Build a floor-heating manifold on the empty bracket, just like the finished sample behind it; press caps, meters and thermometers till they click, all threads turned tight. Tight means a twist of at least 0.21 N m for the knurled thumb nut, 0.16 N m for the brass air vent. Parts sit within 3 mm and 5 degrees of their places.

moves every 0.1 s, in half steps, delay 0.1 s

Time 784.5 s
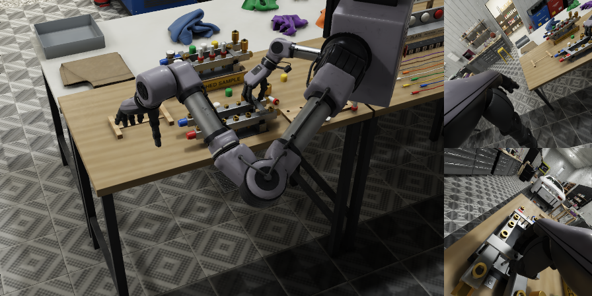C537 R536802727497600498410497456017t515530624i522562625m505562625r488542556l472539551e629746705 L456714556500600500556500417096t515512623i526395624m505394625r484394622l460398603e527705495

R499508499
R500510500
R500512500
R500512500
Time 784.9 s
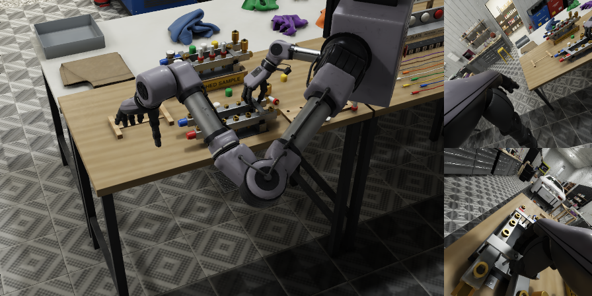C537 R535805727497600498410497456017t515530624i522562625m505562625r488542556l472539551e628746704 L456714556500600500556500417096t515512623i526395624m505394625r484394622l460398603e527705495

R500510500
R499510501
R499510501
R500510500
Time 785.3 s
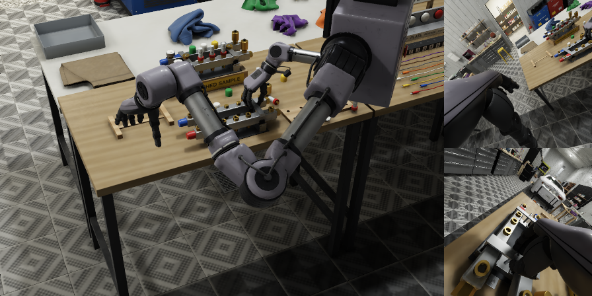C537 R535807727497600498410497456017t515530624i522562625m505562625r488542556l472539551e627747703 L456714556500600500556500417096t515512623i526395624m505394625r484394622l460398603e527705495

R501510499
R500512500
R500512500
R500500500
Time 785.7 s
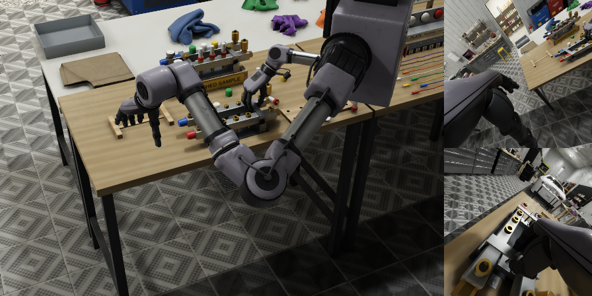C537 R535809727497600498410496456017t515530624i522562625m505561625r488542556l472539551e626748702 L456714556500600500556500417096t515512623i526395624m505394625r484394622l460398603e527705495

R501498499
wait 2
R500500500
hold
Rt501516496r500501500l500501500
R500502500t500508498i500496499m500497499
Rt500500499i500501500m500500501r500499500l500499500
Rt500499500m500501500r500499500l500499500
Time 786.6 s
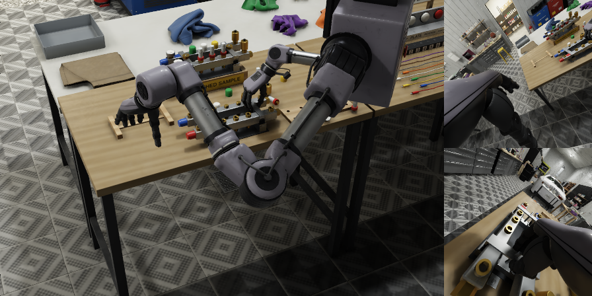C537 R535809727497600498410497456017t515529624i522562625m505561625r488543556l472540551e626748702 L456714556500600500556500417096t515512623i526395624m505394625r484394622l460398603e527705495

Ri500501500
R500502500t500499500i500501500m500501499
Ri500502500m500502500
R500498500t500495500i501505500m500506500r500500501l500500501
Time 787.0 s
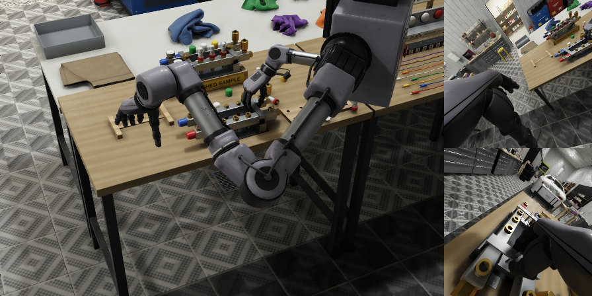C537 R535809727497600498410497456022t515527624i522564625m505563625r488542556l473539551e626748702 L456714556500600500556500417096t515512623i526395624m505394625r484394622l460398603e527705495

R500492500i501505500m500506500r500499505l500499504
R501480501t500497500r500499505l500499505
R501468501500502500500t500500501i500502500r500499506l500499505
R509456506500512500500t500501500r500499505l500500504
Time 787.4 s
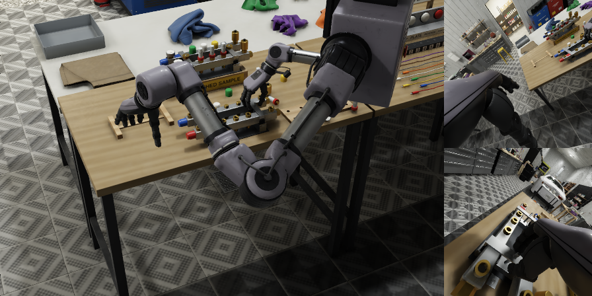C537 R535806727497600498410497456031t515523624i522569625m505569625r489541560l473538556e627747703 L456714556500600500556500417096t515512623i526395624m505394625r484394622l460398603e527705495

R519452513500524500500r500499504l500500503
R531460520499538499500t500496500i500504500m500504500r500500503
R538476524500552500500t500492500i501507500m500508500
R544492526500560500500
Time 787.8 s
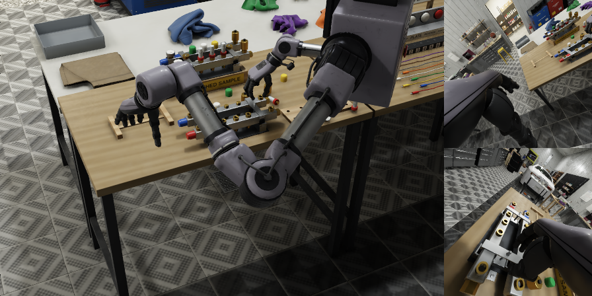C537 R540798731498600498403497476035t515522624i523572625m505572625r489540566l473538559e636743707 L456714556500600500556500417096t515512623i526395624m505394625r484394622l460398603e527705495

R547502526500562500500
R546508531501564499500
R547512529501564499500
R547514529500564500500
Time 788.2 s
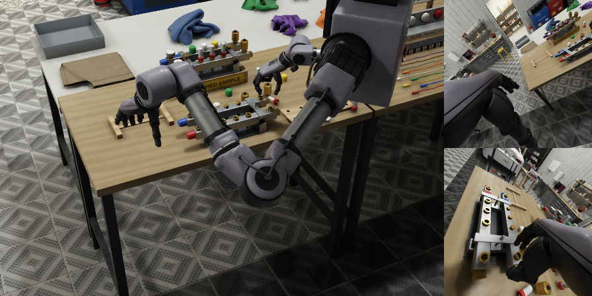C537 R548798736498600499401498516046t515516624i523577625m505577625r489540566l473538559e649739705 L456714556500600500556500417096t515512623i526395624m505394625r484394622l460398603e527705495

R548516531500564500500
R548518531501564499500
R548520531501564499500
R546520531501564499500
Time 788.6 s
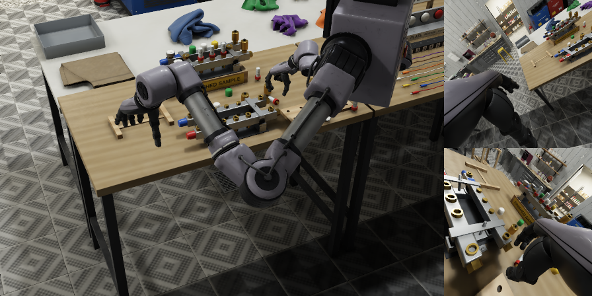C537 R559801743498600500422498563046t515516624i523577625m505577625r489540566l473538559e655739699 L456714556500600500556500417096t515512623i526395624m505394625r484394622l460398603e527705495

R548522531500564497500
R548522531500566497500
R548520531501564499500
R548520531501564499500
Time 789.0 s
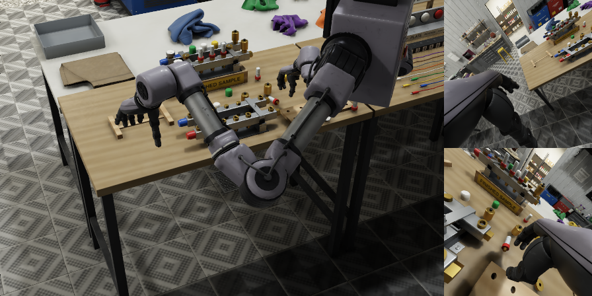C537 R569805749498600500458499591046t515516624i523577625m505577625r489540566l473538559e655741695 L456714556500600500556500417096t515512623i526395624m505394625r484394622l460398603e527705495

R548522531500564497500
R547522532500566497500
R546520531499564499500
R547520529499564499500
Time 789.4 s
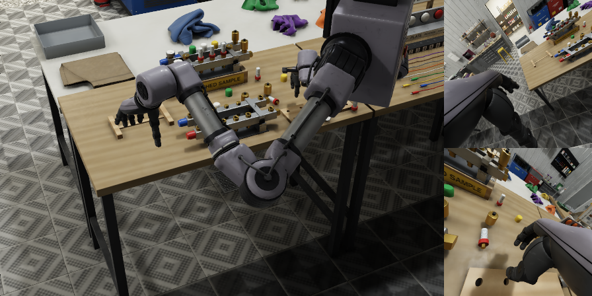C537 R579809756499600501503499600046t515516624i523577625m505577625r489540566l473538559e652744694 L456714556500600500556500417096t515512623i526395624m505394625r484394622l460398603e527705495

R548520531500566497500
R548520531500564497500
R548520531499564499500
R547520529499560499500
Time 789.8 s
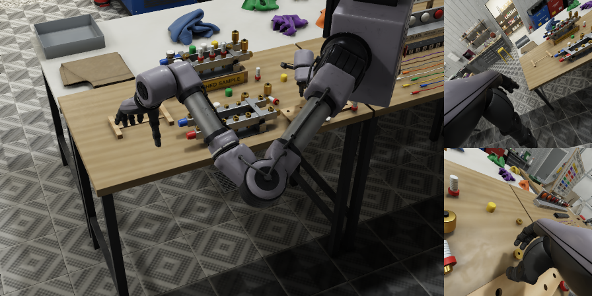C537 R589813762499600501548500588046t515516624i523577625m505577625r489540566l473538559e646745696 L456714556500600500556500417096t515512623i526395624m505394625r484394622l460398603e527705495

R540520525499554499500
R530516518499542499500
R517510511499524499500
R509504506500510497500
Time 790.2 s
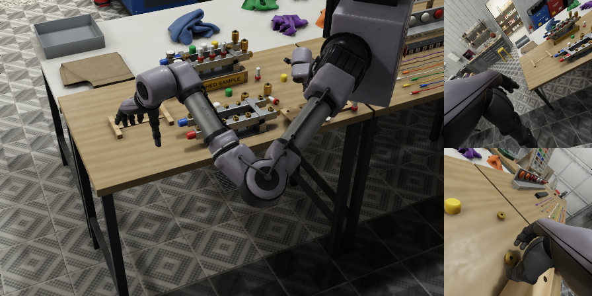C537 R597816767499600500575501566046t515516624i523577625m505577625r489540566l473538559e641745701 L456714556500600500556500417096t515512623i526395624m505394625r484394622l460398603e527705495

R503502500501504499500
hold
R500500500500500500500
hold
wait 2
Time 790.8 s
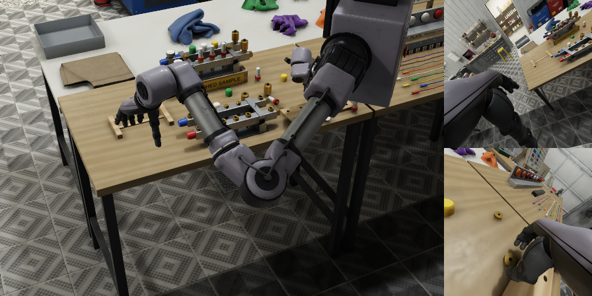C537 R597817767500600500577500564046t515516624i523577625m505577625r489540566l473538559e640745701 L456714556500600500556500417096t515512623i526395624m505394625r484394622l460398603e527705495

R500504500500502500500
R500510500t500503500i500498500m500499500
R500520500500504500500t500501500i500499500
R500528500499504499500t500507500i500497500m500498500r500500499
R500528500t500501500i500499500m500499500r500499500
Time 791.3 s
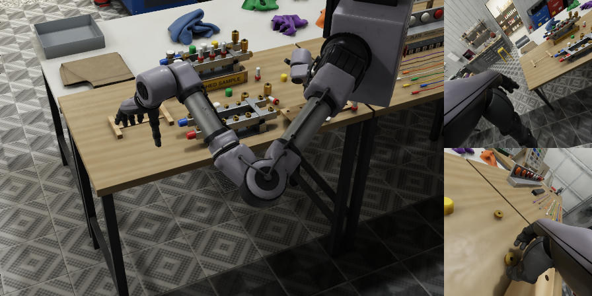C537 R597819767500600500578500562044t515518624i523576625m505577625r489540566l473538559e638746701 L456714556500600500556500417096t515512623i526395624m505394625r484394622l460398603e527705495

R500522500500502500500t500503500i500496500m500496500
R501514499t500504500i500495500m500496500
R500510500t500504500i500495500m500496500
R500504500t500504500i500495500m500496500r500501500
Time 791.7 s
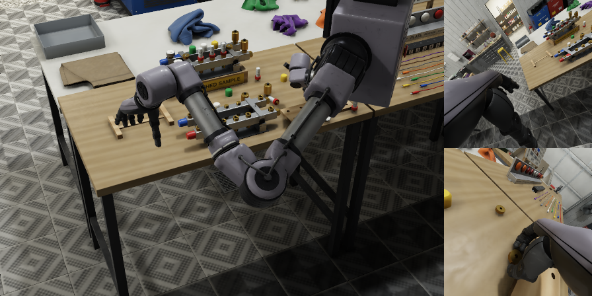C537 R597824767500600500579500561036t515522624i523572625m505573625r489539566l473538559e634747700 L456714556500600500556500417096t515512623i526395624m505394625r484394622l460398603e527705495

Rt500504500i500495500m500496500
Rt500504500i500495500m500496500
Rt500501500i500495500m500496500
Rt500499500i500499500m500496501
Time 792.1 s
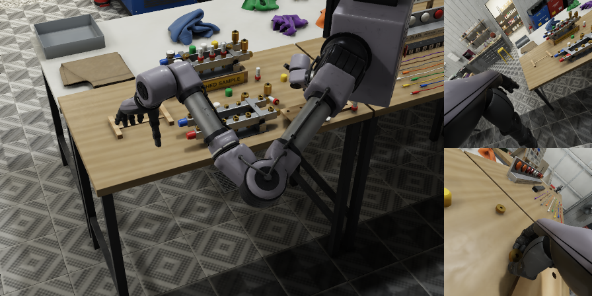C537 R597824767500600500579500561026t515526625i522566626m505568625r489540566l473538559e634748699 L456714556500600500556500417096t515512623i526395624m505394625r484394622l460398603e527705495

Rm500496501
Ri500501500m500495500
Rt500506499i500496499m500498499
Rt501513497i499493498m500496497r500500497l500500498
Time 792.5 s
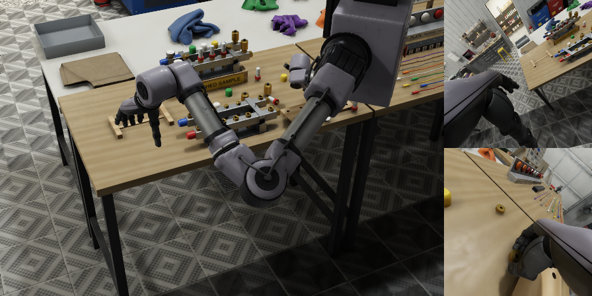C537 R598824767500600500579500561026t515524625i522566626m505564626r489540566l473538559e634748699 L456714556500600500556500417096t515512623i526395624m505394625r484394622l460398603e527705495

R500496500t501518496i499491498m500494497
R499490499500498500500t501516496m500493497r500500497l500500497
R494476497500494500500r500500497
R490466493500486500500i499491497l500500498
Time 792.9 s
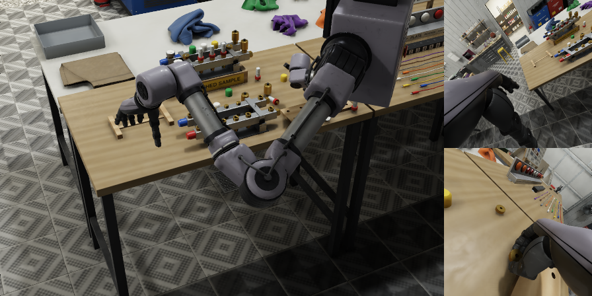C537 R597823767500600500579500561022t515527624i522564626m505564625r489540563l473538557e635747700 L456714556500600500556500417096t515512623i526395624m505394625r484394622l460398603e527705495

R479460487500470500500t502515496r500500497l500500498
R467462479500456500500
R459472474500446500500t502516495m500492497r500501497l500501498
R454478469499438501500t502518495i499490497l500501498
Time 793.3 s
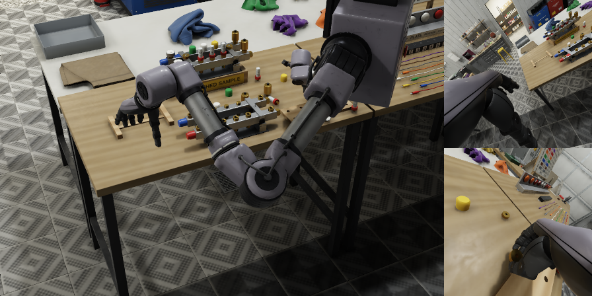C537 R593816765500600500565500576022t515527624i522564625m505564625r489540560l473538554e641746699 L456714556500600500556500417096t515512623i526395624m505394625r484394622l460398603e527705495

R456480471499438501500t502520494i499489497m500490496r500501498l500501498
R453480471500436500500t503521493r500501498l500501498
R452482469500436500500
R453482468499436501500i499488496r500501499l500501499
